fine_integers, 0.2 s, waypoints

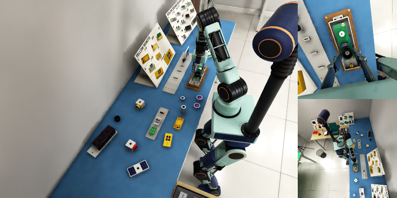R 194 -421 866, 0 -1 -100, -97 24 0, 46. Base. Camera 230 797 2036, 18 -61 -77, -98 -19 -8
19357,-42113,86561,19400,-24672,94,4578,0,0,0

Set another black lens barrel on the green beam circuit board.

19357,-42112,86761,19404,-24671,104,5154,-24,13,0
